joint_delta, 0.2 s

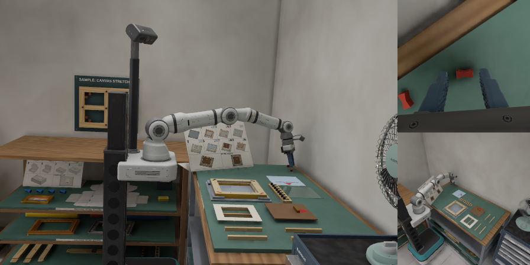R joints -10 73 33 -11 64 -136, 858 104 57, 22 -13 -97, -50 -86 1, 40. Torso joints 525. Base. Camera 60 -1975 567, 11 98 -16, 99 -10 5

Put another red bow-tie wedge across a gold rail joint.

R501508509501479510500 B500500500
